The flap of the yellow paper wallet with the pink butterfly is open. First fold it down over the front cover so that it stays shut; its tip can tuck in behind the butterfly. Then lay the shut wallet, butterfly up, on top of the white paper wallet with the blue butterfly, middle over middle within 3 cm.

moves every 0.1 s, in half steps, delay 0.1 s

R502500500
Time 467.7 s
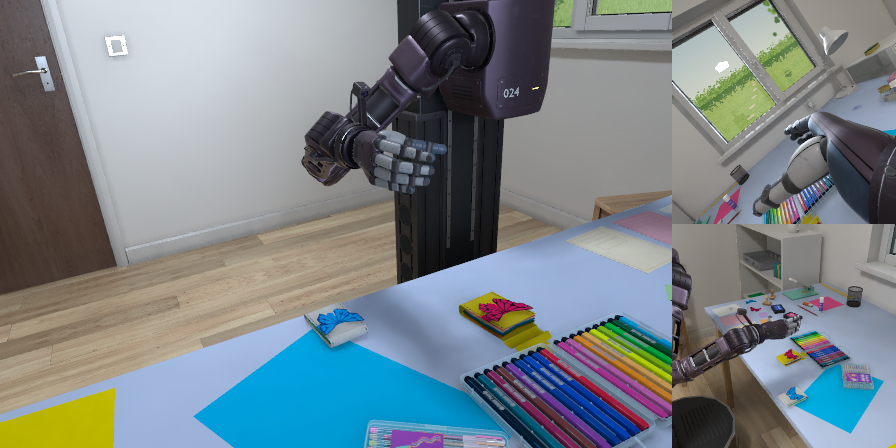C523 R524540399593512465467488406081t513490603i518589604m503590605r489590602l476588586e488567497

Rt500499500i500502500
Rt500493497i500508496m500505498r500502499
Rt500486493i500514492m500511494r500508496l500504497
Rt499484489i500518488m500516489r500512493l499509493
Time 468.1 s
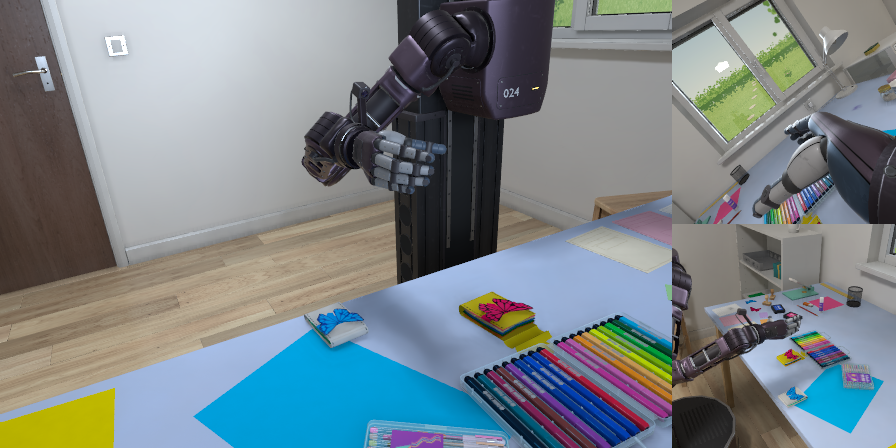C523 R524540399593512465467488406081t512485602i518592603m503593604r489591602l476588586e488567497

Rt500487490i500514490m500515489r500517488l498515486
Rt500492492i500510491m500510492l498513488
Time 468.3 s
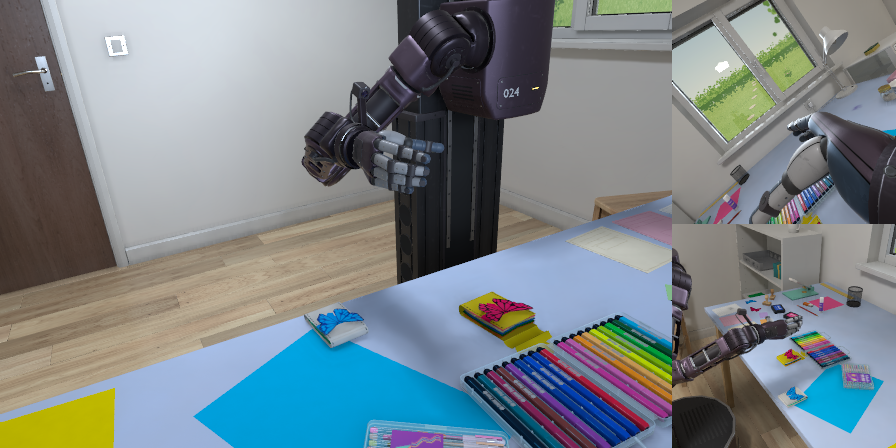C523 R524540399593512465467488406081t512474595i518603597m503603597r489600597l476592583e488567497

Rr500508493
Ri500503495m500502498
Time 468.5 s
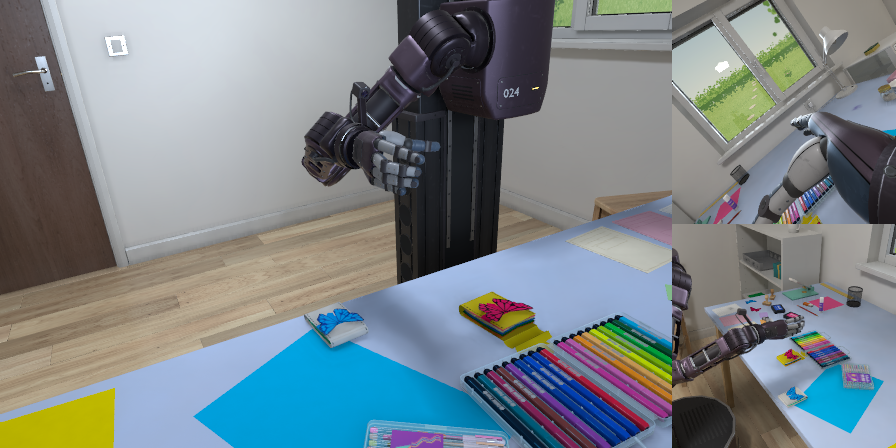C523 R524540399593512465467488406081t512470590i518608593m503609592r489609590l475601575e488567497

Rt501500500i500500499m500499501r500499501l500501498
R508506500500498510500t500504504i500494504m500495504r500495504l501496504
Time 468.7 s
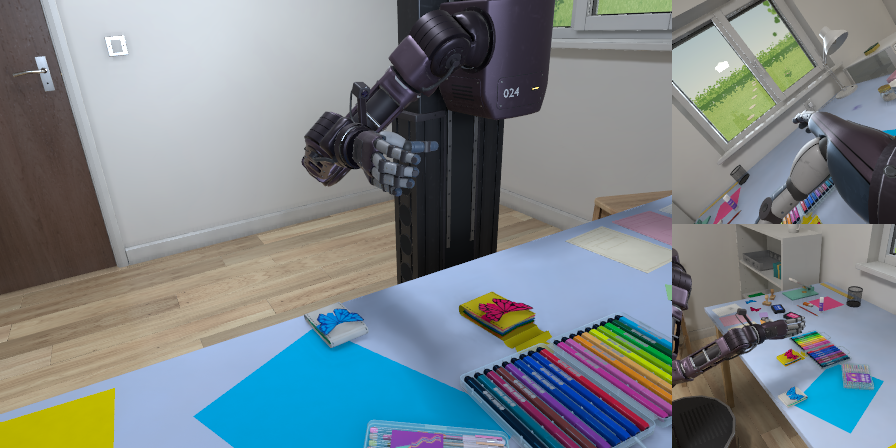C523 R524540399593512465467488406081t512469589i518610590m503610591r489610588l475602573e488567497

R515516499498496526500t500504504i500495504
R518522500497492536500t500504504i500495504m500495504r500495504
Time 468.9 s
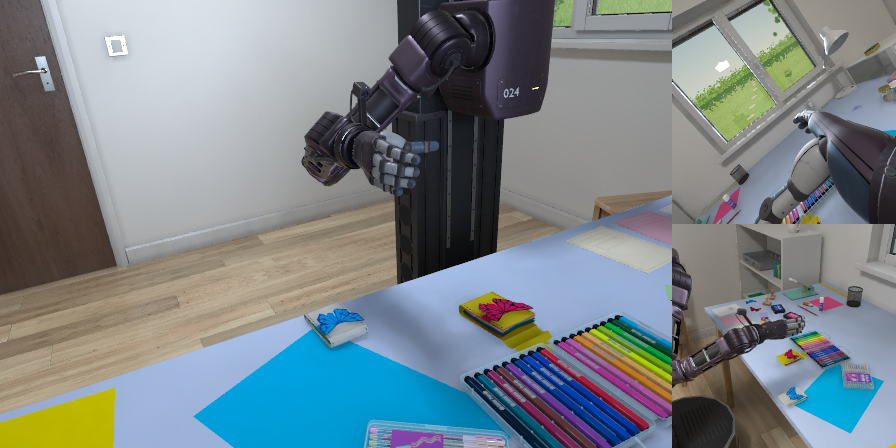C523 R525541399593516466468486406081t513471591i518606593m503607594r489607591l476599577e487565497

R518526500498492541500t500503502i500496503m500495504r500495504
R519526498498492541500t500502502i500496503m500496503l500501499
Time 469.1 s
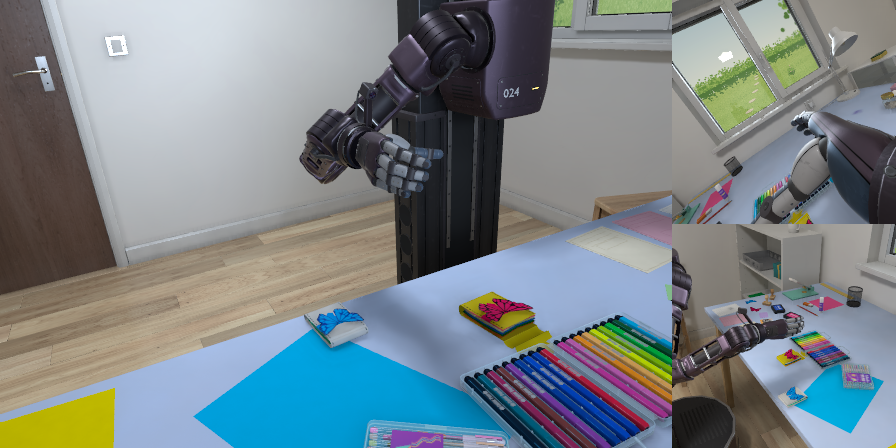C523 R526543400591528468473482406081t513473594i518604595m503604596r489604593l476597579e485563496

R521526499497492540500t500503502
R520526501497492540500t500503502
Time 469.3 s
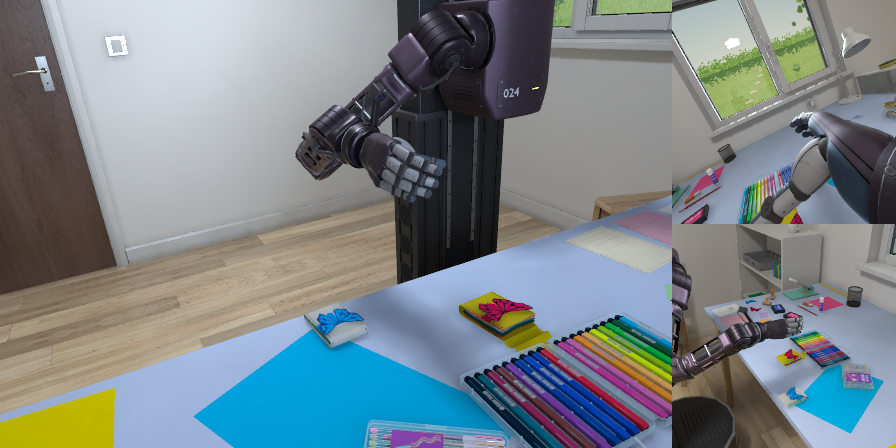C523 R528547399587541471478478405081t513475595i517601597m503602598r489602595l476597579e483561495

R520526501498492541500i500498501m500498501
R520528501498492541500t500507503i500495502m500497501
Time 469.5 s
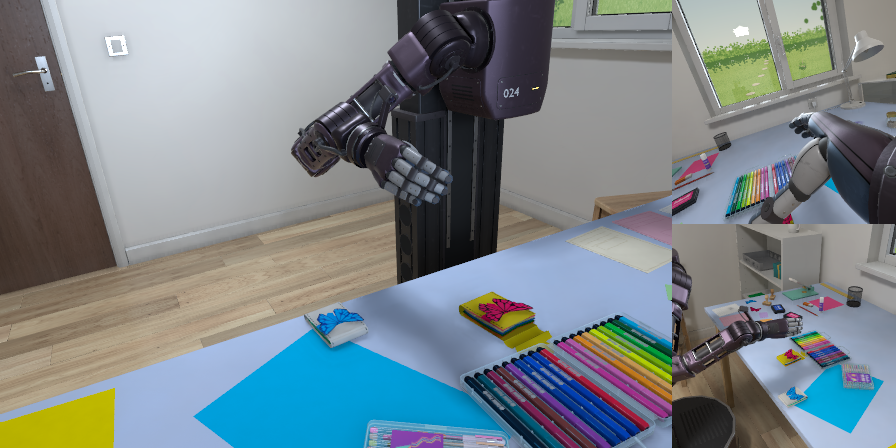C523 R530550400581552472484474405081t513477596i517600597m503601598r489601595l477597579e481558494

R518528500497492540500t500501500i500501500m500501500
R518528500497492540500i500502499m500501499
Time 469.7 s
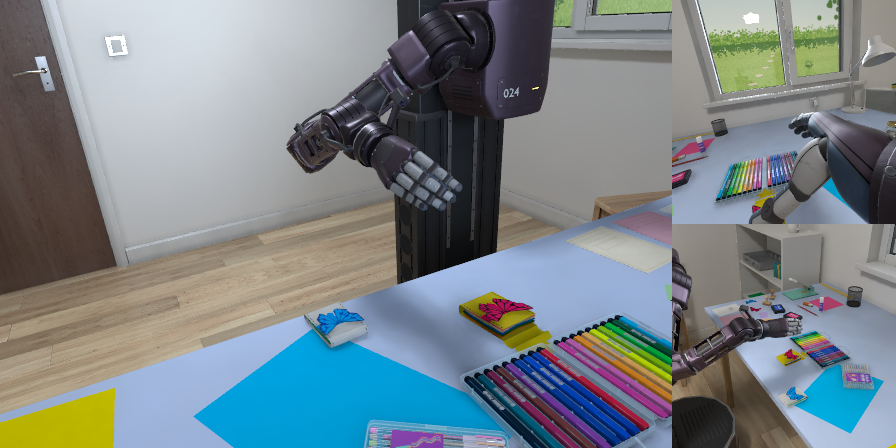C523 R531553400573563474491471405081t513480598i517597599m503599599r489601595l477597579e479556492

R518528500498492541500
R518528500498494541500
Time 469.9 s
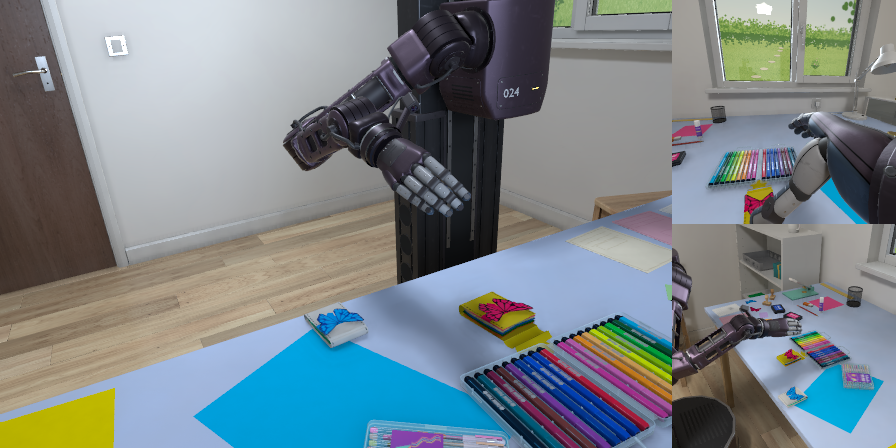C523 R532556400565572475498469405081t513479597i517600598m503601598r489601595l477597579e478554490

R518530500497492540500t500499500
R518530500497492540500
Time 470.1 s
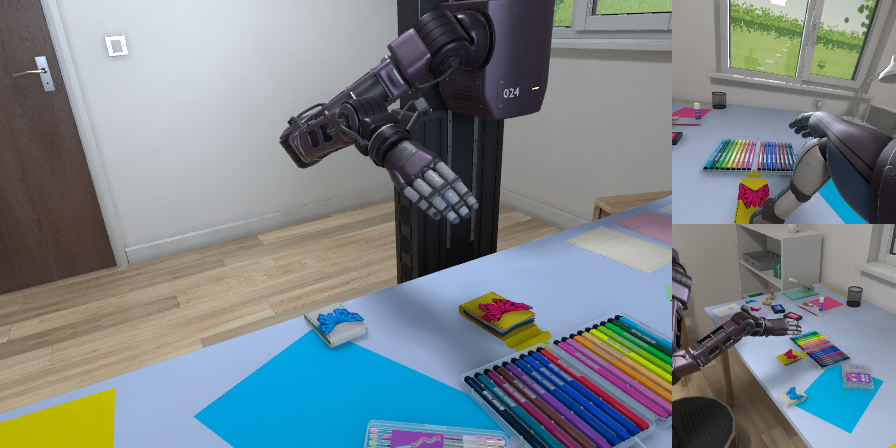C523 R533559400557579476503469405081t513479597i517600597m503601598r489601595l477597579e477553489

R518530500498492541500
R516530500498492541500
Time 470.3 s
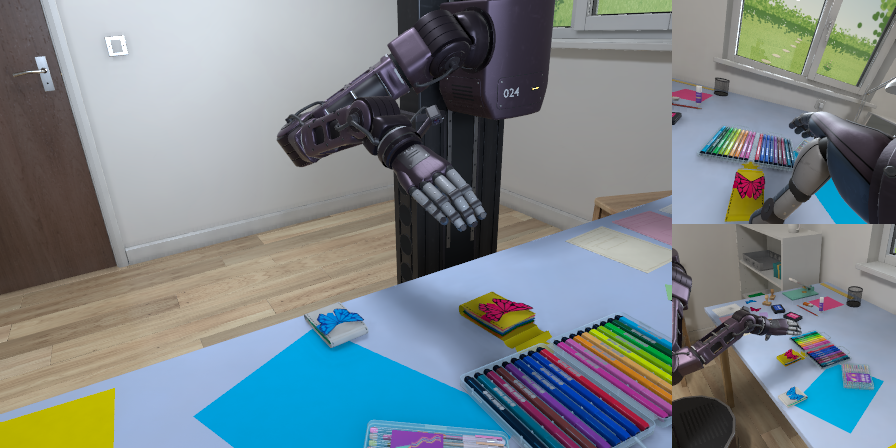C523 R535562400546586477510469405081t513478597i517600597m503601598r489601595l477597579e477552486

R516530502497492540500
R516532502497492540500
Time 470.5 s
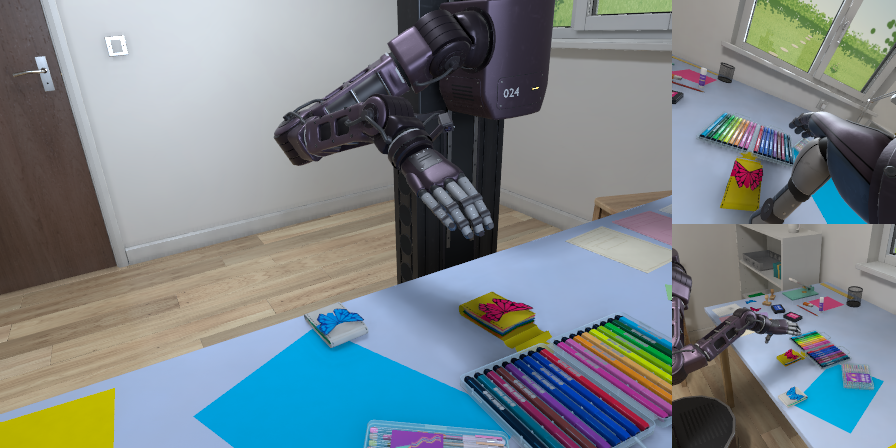C523 R536566400531592477518471406081t513478597i517600597m503601598r489601595l477597579e476549481

R516532502497492540500
R515532499498492541500e497470452
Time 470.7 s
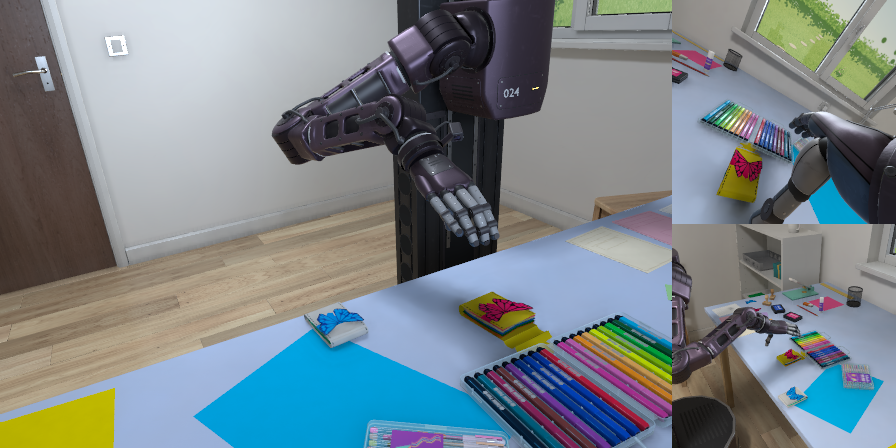C523 R537570400518596477525473407081t513478597i517600597m503601598r489601595l477597579e476547477

R514534501498492541500e498466448
R514534501498492541500
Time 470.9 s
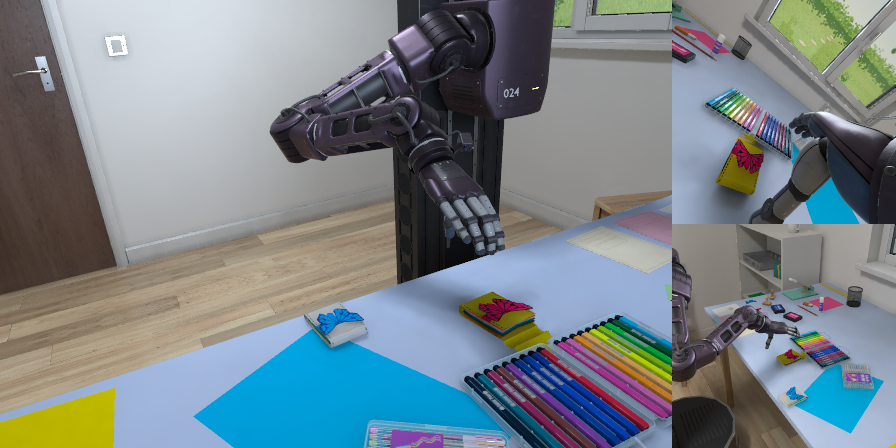C523 R538573400505597477531476408081t513478597i517600597m503601598r489601595l477597579e475544472

R514534501497492540500
R512534501497492540500
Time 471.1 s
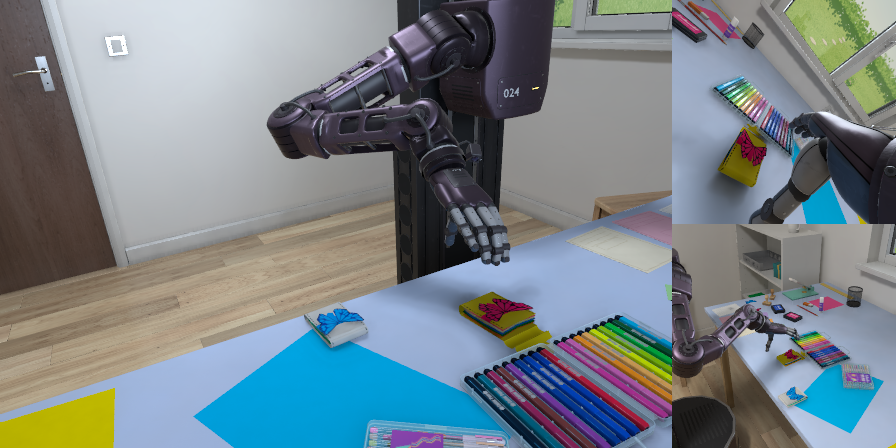C523 R538576400495597476535479409081t513478597i517600597m503601598r489601595l477597579e475542469

R510534502497492540500
R508534502497492536500
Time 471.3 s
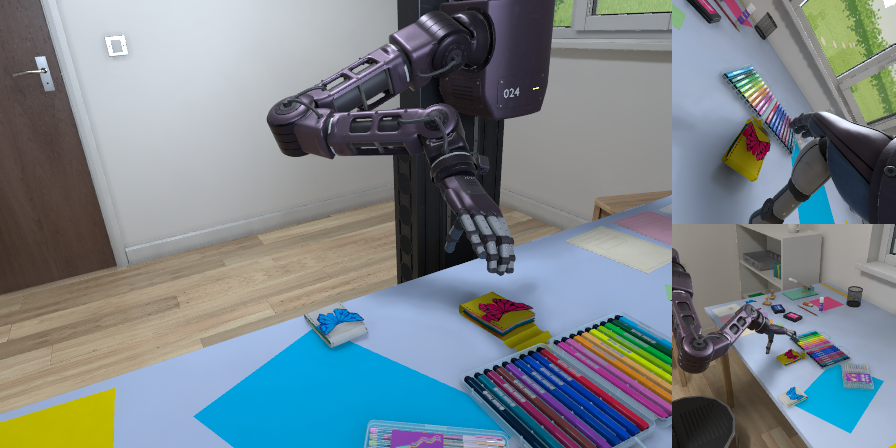C523 R539580400479594474542485410081t513478597i517600597m503601598r489601595l477597579e478540461

R508532502498494533500
R510524502500494527500e523528481
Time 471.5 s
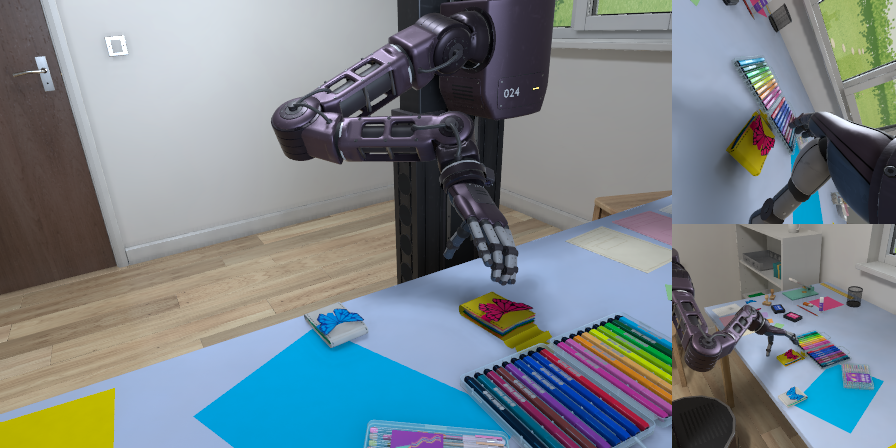C523 R539583400471592473545488411081t513478597i517600597m503601598r489601595l477597579e479542459

R508516502500496518500e512496474
R502508500500498510500e503480478
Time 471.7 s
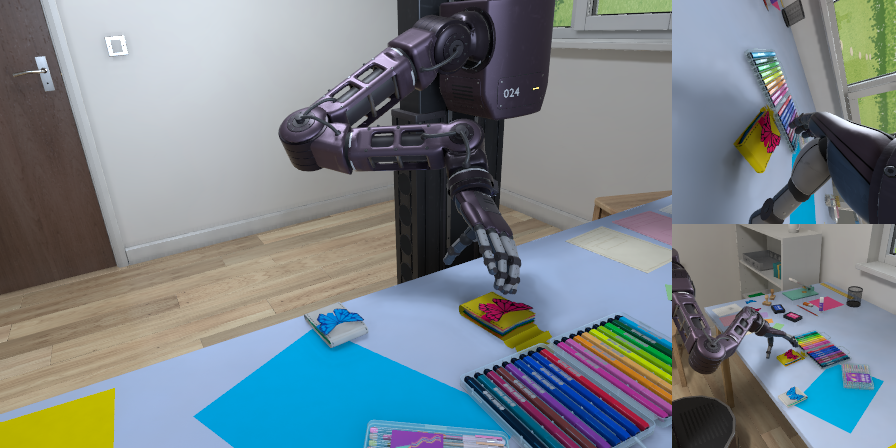C523 R539585400461588472548493412081t513478597i517600597m503601598r489601595l477597579e482545456

R500504500e498484489
Re499492496
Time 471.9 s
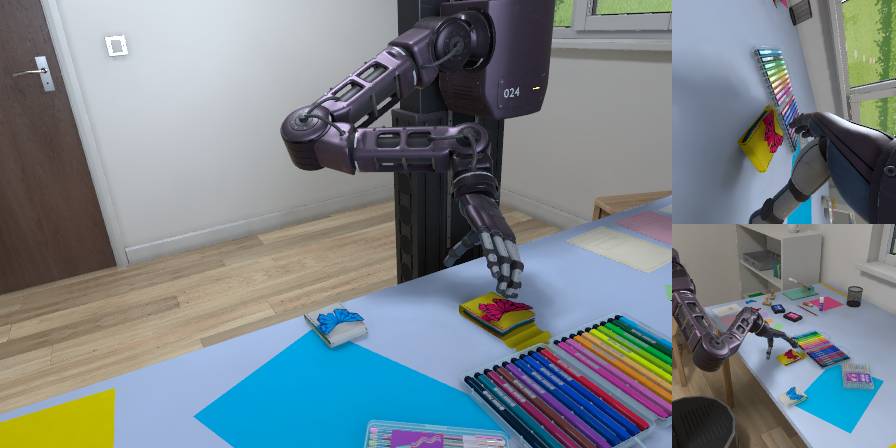C523 R539586400458586472548495412081t513478597i517600597m503601598r489601595l477597579e482543455

hold
hold
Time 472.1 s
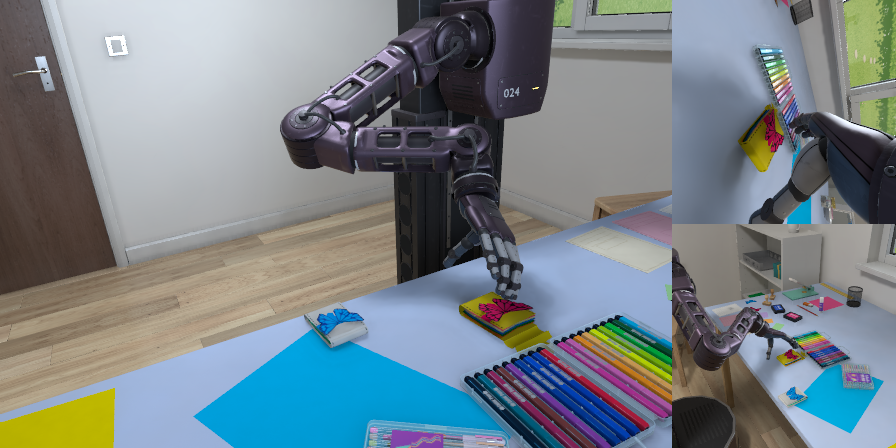C523 R539586400458586472548495413081t513478597i517600597m503601598r489601595l477597579e482543454

hold
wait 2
R503498503e499490496
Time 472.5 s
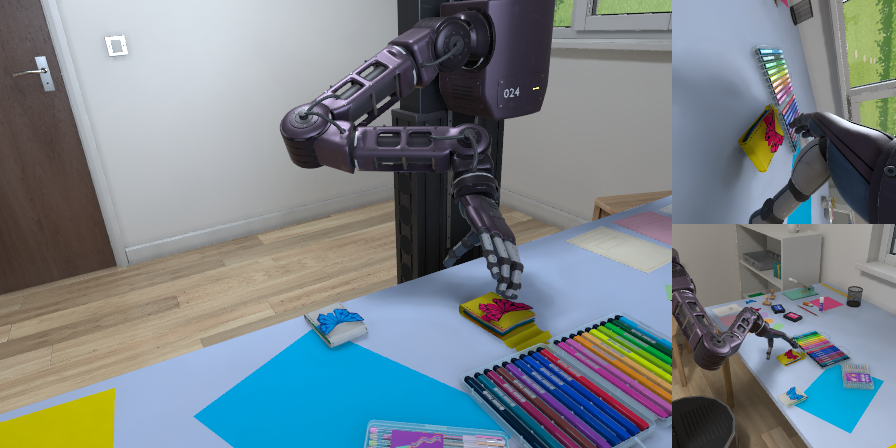C523 R539586400458586472548495413081t513478597i517600597m503601598r489601595l477597579e482543454

Re499490494
hold
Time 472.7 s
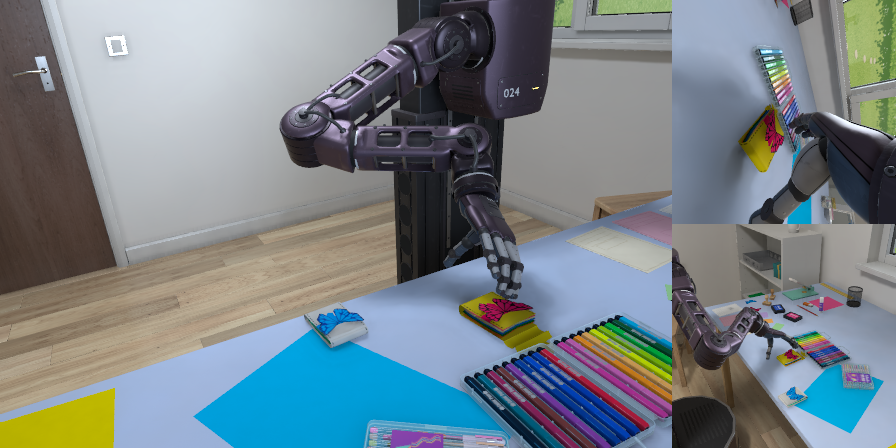C523 R539586400458586472548495413081t513478597i517600597m503601598r489601595l477597579e482543454

hold
hold
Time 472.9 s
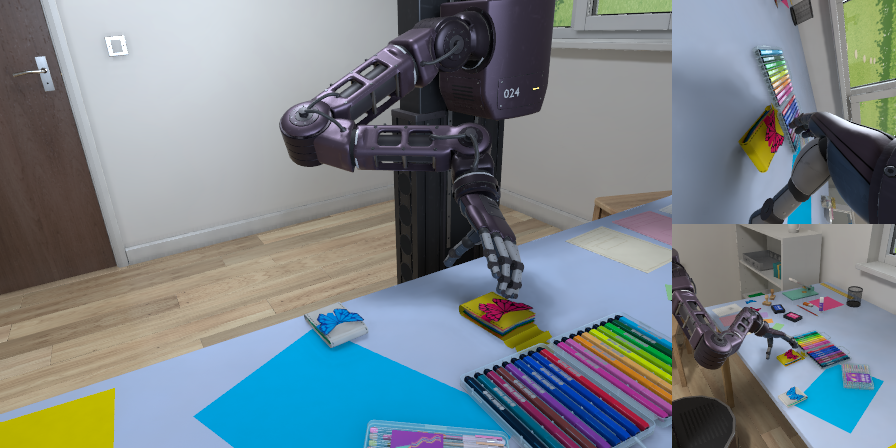C523 R539586400458586472548495413081t513478597i517600597m503601598r489601595l477597579e482542454

R503514495500498500500
R504528491500496500500
R504536493
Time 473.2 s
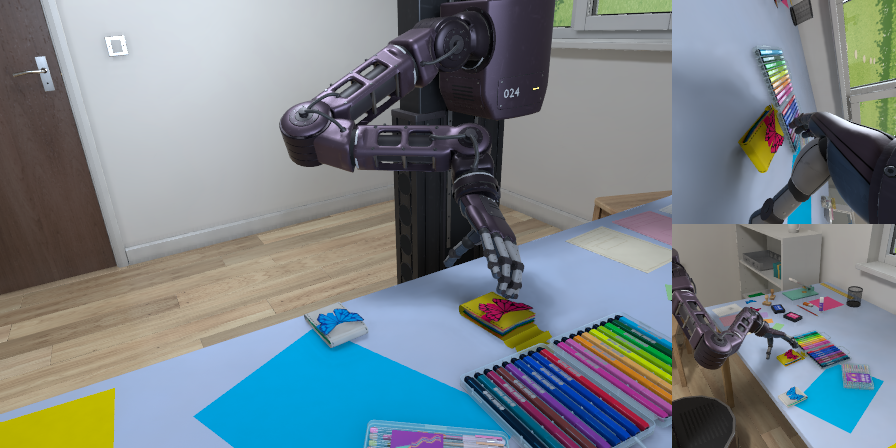C523 R540588400459587472549495413081t513478597i517600597m503601598r489601595l477597579e483544454

R503534497
R502530500
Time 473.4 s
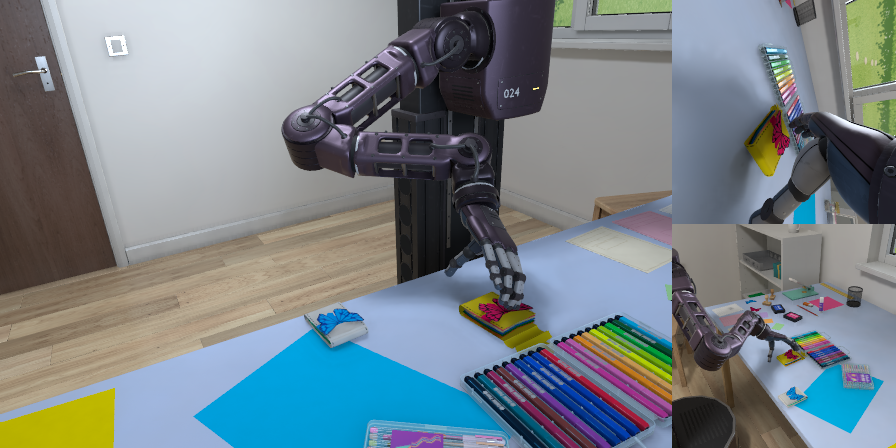C523 R540592399459587471550495413081t513478597i517600597m503601598r489601595l477597579e483546455

R501524502
R499514506
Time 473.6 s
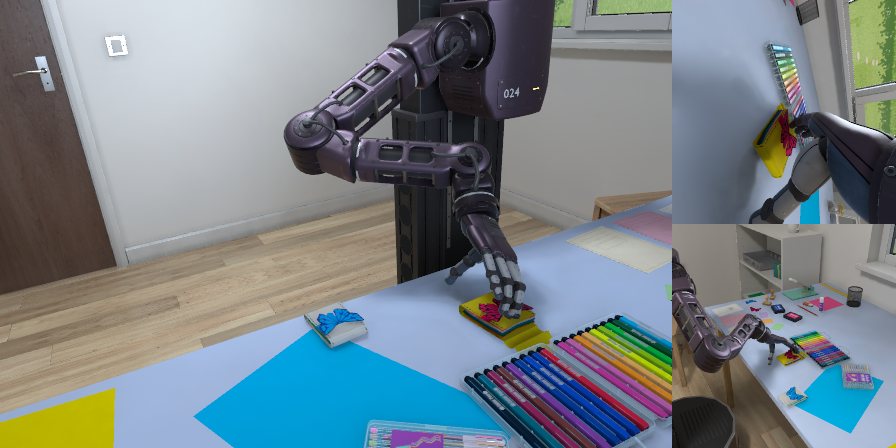C523 R540594399459586471550494413081t513478597i516601597m503601598r489601595l477597579e484547455

R496510507i502499501
R496506509i503497502
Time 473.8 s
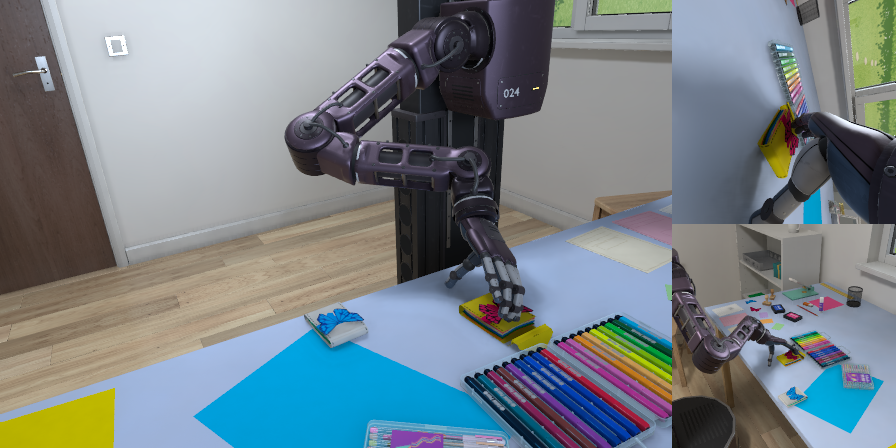C523 R540595399459586470550494413081t513478597i515603595m503601598r489601595l477597579e483547456

R496504509i503495503
R496502507i504494504
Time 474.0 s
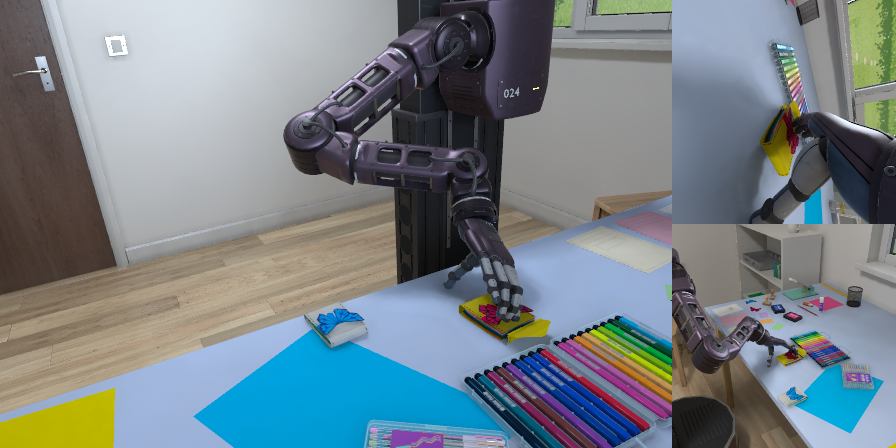C523 R539595400460586470550493414081t513478597i515605595m503601598r489601595l477597579e483546456

Ri504493505
Ri504492505
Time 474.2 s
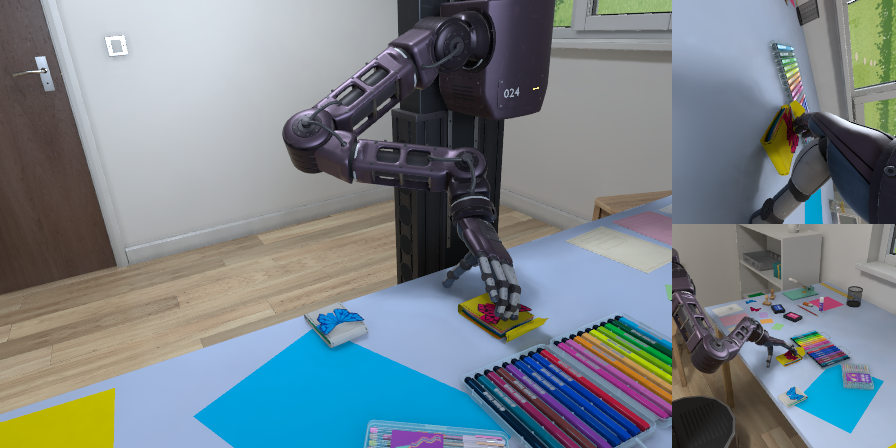C523 R539595401460586470550493413081t513478597i516605595m503601598r489601595l477597579e482546456

Ri504491505
Ri504490504
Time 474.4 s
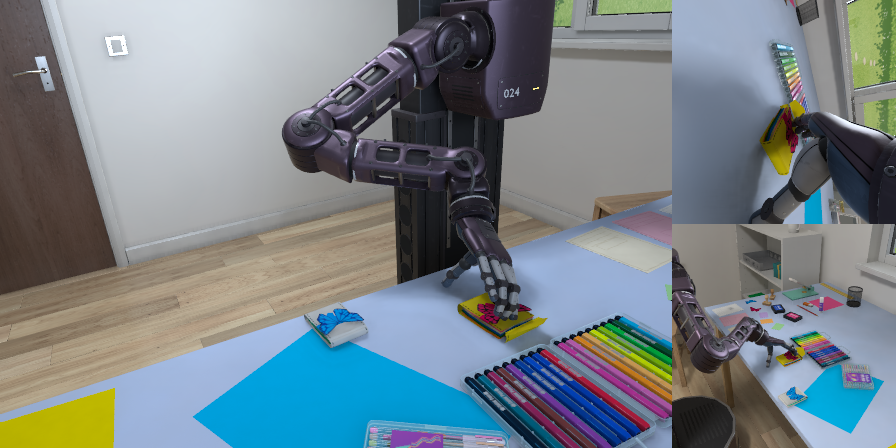C523 R539595400460586470550493413081t513478597i517604596m503601598r489601595l477597579e482546456

hold
Ri504490505
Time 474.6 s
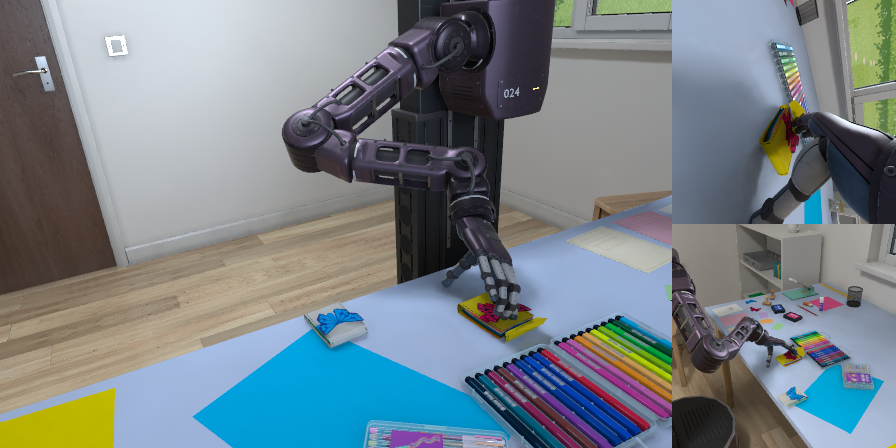C523 R539595400460586470550493413081t513478597i517603596m503601598r489601595l477597579e482546456

Ri504490505
Ri504489505
Ri504489505
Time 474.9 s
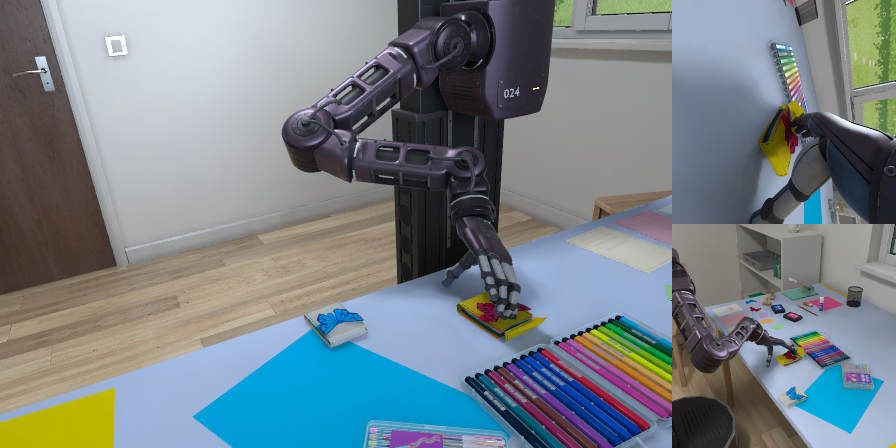C523 R539595400460586470550493413081t513478597i517602596m503601598r489601595l477597579e482546456

Ri504489505
Ri504489505
Ri504488506
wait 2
R500504502i504488505
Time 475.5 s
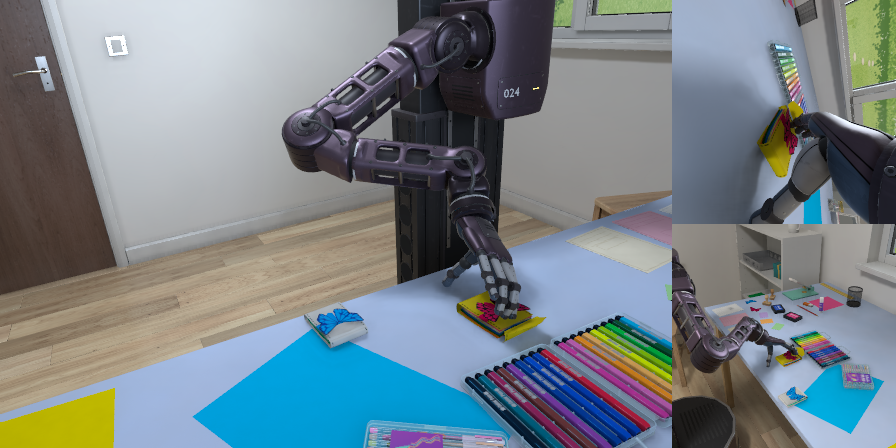C523 R539595400460586469550492414081t513478597i517601597m503601598r489601595l477597579e482546456

R503488497i504488505
R509470488
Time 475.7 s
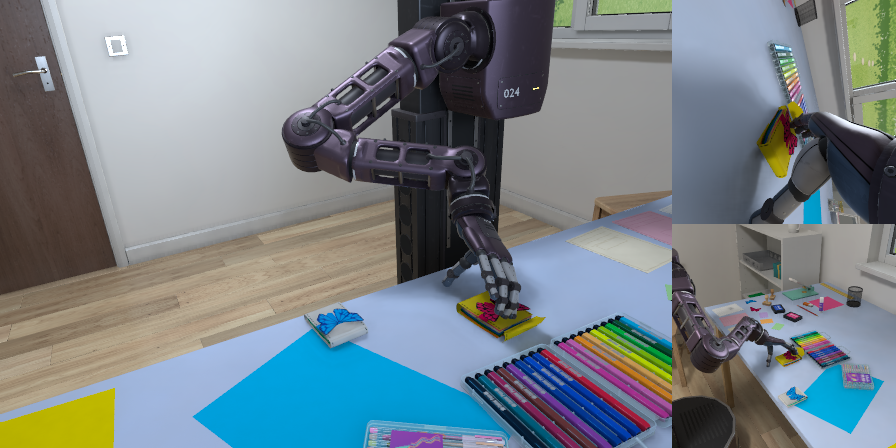C523 R539594400460586470550493413081t513478597i518600598m503601598r489601595l477597579e482545456

R516464475
R522468466i499504499
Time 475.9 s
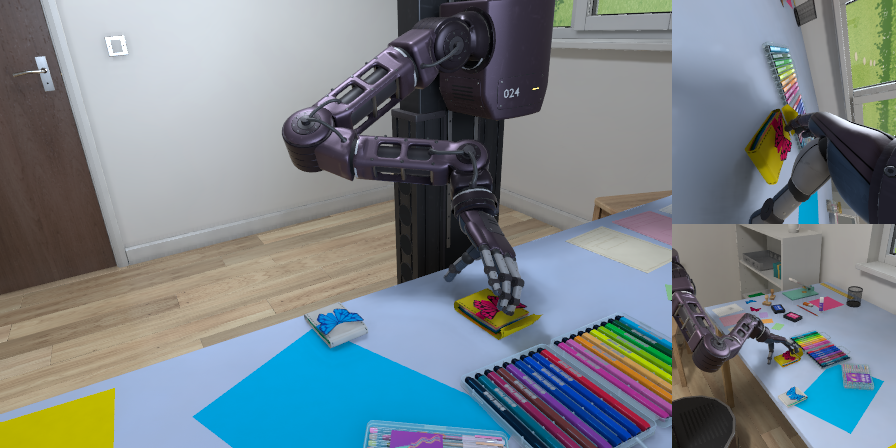C523 R540591399459587471550494413081t513478597i521591602m503601598r489601595l477597579e483545455

R526482459i497509496
R527494457i497509496
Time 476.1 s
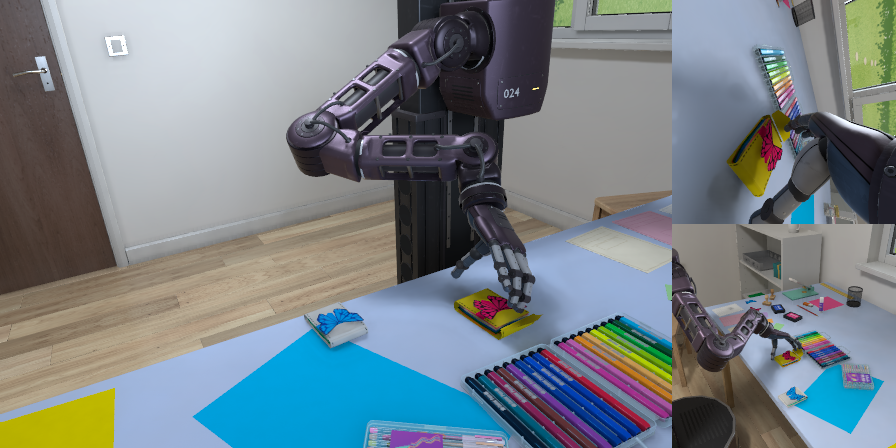C523 R543588394459587471550495413081t513478597i520595600m503601598r489601595l477597579e487548452

R523508464
R516516477
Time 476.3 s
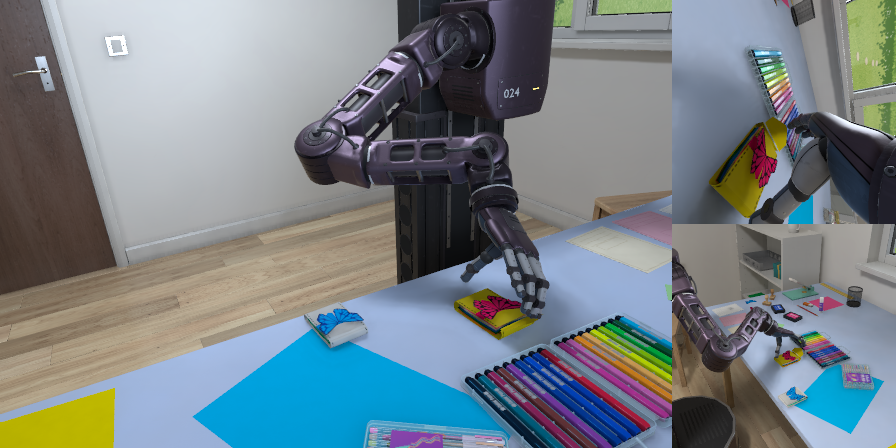C523 R545589390459587472549495413081t513478597i518600598m503601598r489601595l477597579e490551450

R506518493
R498514508498500500500
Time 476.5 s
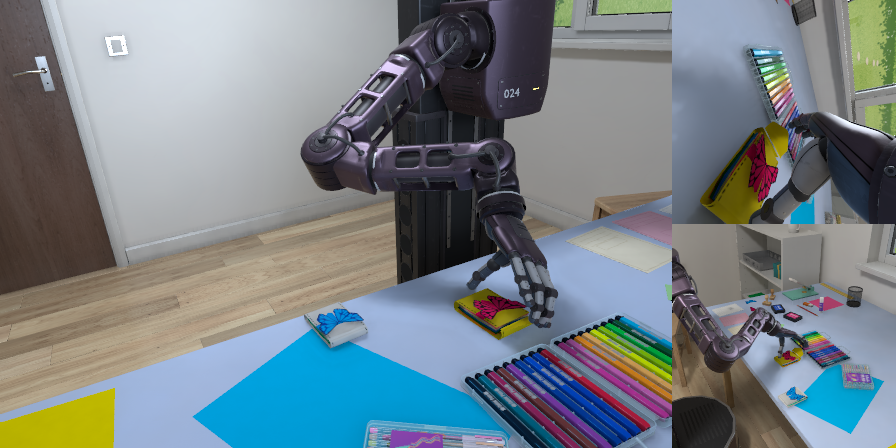C523 R546591388459587471550495413081t513478597i518600598m503601598r489601595l477597579e491553450

R491510519489500495500
R489508522482500490500
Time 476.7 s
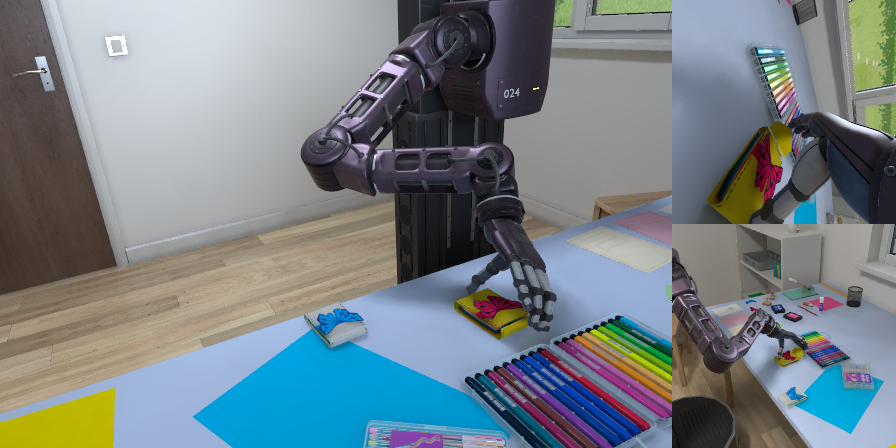C523 R545592389459586471549494413081t513478597i518600598m503601598r489601595l477597579e491553450

R494506515486500490500
R499502506493500496500
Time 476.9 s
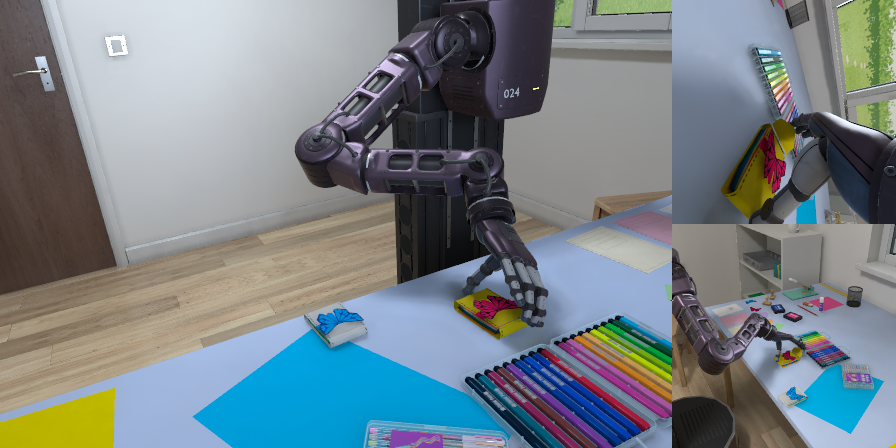C523 R544593392463586464549485414081t513478597i518600598m503601598r489601595l477597579e487552454

hold
hold
